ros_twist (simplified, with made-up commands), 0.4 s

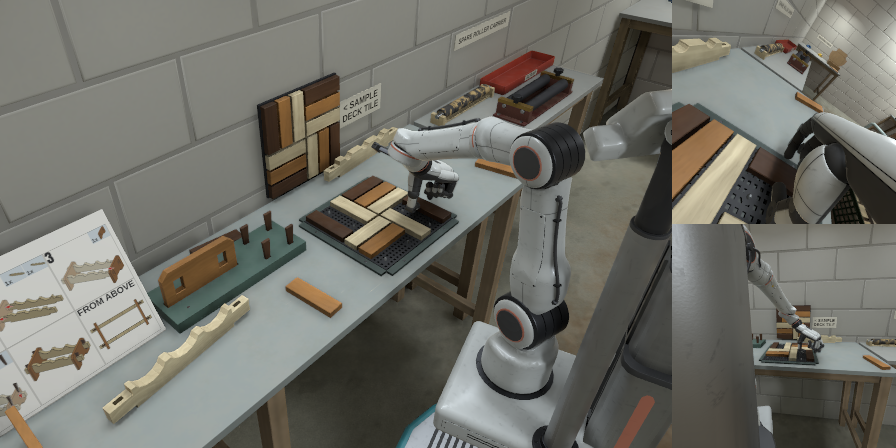R 429 -360 874, 3 -3 -100, -28 -96 2, 28, tips 23 31 156, 24 97 157, 9 62 92, -15 60 82, -32 59 74. Base. Camera 37 882 1787, 38 -70 -61, -88 -48 -1

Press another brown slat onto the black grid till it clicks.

twist: {linear: {x: -0.013, y: 0.007, z: 0.010}, angular: {x: 0.03, y: 0.02, z: 0.02}}
gripper: {position: 0.013}
thumb: {thumb_x: 0.002, thumb_y: 0.021, thumb_z: -0.002}
index: {index_x: 0.001, index_y: -0.023, index_z: 0.000}
middle: {middle_x: 0.000, middle_y: -0.001, middle_z: 0.021}
ring: {ring_x: 0.003, ring_y: -0.011, ring_z: 0.023}
little: {little_x: 0.005, little_y: -0.011, little_z: 0.021}
cmd_vel: {linear: {x: 0.000, y: 0.000}, angular: {z: 0.000}}
